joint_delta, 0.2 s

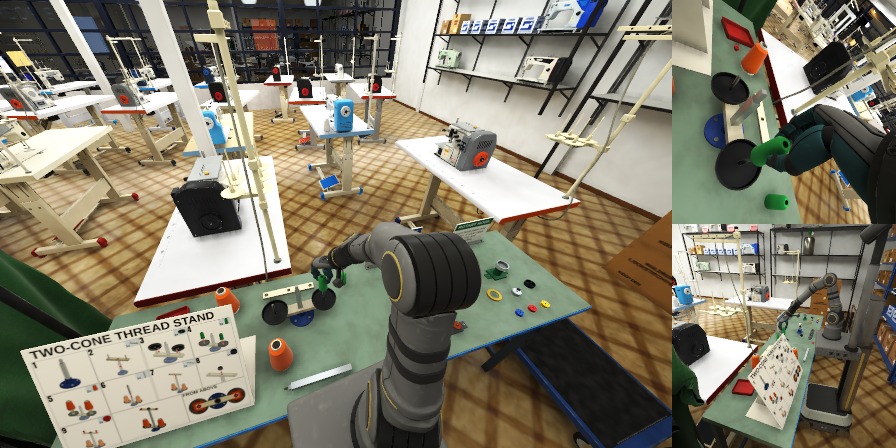R joints 28 10 18 127 56 29 -97, 446 12 174, 0 0 -100, 79 62 0, 18, tips 12 22 104, 18 54 105, 3 52 105. Torso joints 573. Base. Camera 19 128 775, 71 -27 -64, -36 -93 0

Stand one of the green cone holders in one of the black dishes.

R503507501500507504490485t502522492i499484494m500494497 B500500500
